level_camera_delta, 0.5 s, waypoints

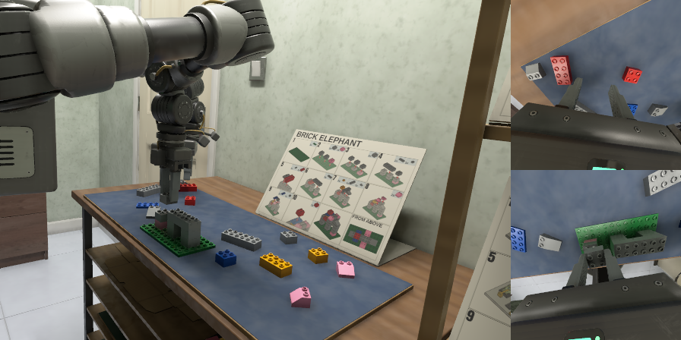R -193 243 836, 0 100 0, 71 0 -71, 31. L -205 260 1148, 0 100 0, 8 0 -100, 50. Base. Camera 1127, 2 19 98, 100 -8 0

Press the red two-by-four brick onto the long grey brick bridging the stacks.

R486515505500506500469 L490518570501472500500 B500500500
